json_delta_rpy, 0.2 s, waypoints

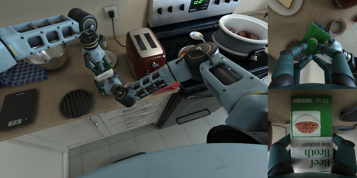R 552 9 94, 85 32 -42, -35 94 0, 80, tips 19 -50 132, 19 47 132, -19 47 132, -19 -50 132. L 536 20 202, 0 1 -100, -62 -78 -1, 19, tips 18 17 130, 19 -18 131, -19 -5 130, -19 4 130. Camera 120 -21 644, 51 -16 -85, -30 -96 0

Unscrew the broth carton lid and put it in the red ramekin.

{"right": {"position": {"x": -0.5, "y": 0.0, "z": -3.5}, "rotation": {"roll": -0.3, "pitch": 0.2, "yaw": -0.2}, "grip": 0.59, "thumb": {"thumb_x": 0.1, "thumb_y": 36.6, "thumb_z": -4.8}, "index": {"index_x": 0.0, "index_y": -58.6, "index_z": -19.9}, "middle": {"middle_x": 0.0, "middle_y": -57.8, "middle_z": -20.0}, "ring": {"ring_x": 0.0, "ring_y": 57.2, "ring_z": -15.0}}, "left": {"position": {"x": -2.6, "y": -8.6, "z": 1.4}, "rotation": {"roll": -0.3, "pitch": -0.4, "yaw": 28.5}, "grip": 0.04, "thumb": {"thumb_x": 0.7, "thumb_y": -31.2, "thumb_z": -18.0}, "index": {"index_x": 0.0, "index_y": 45.6, "index_z": -34.6}, "middle": {"middle_x": 0.0, "middle_y": 39.7, "middle_z": -37.8}, "ring": {"ring_x": 0.0, "ring_y": -39.5, "ring_z": -37.8}}}
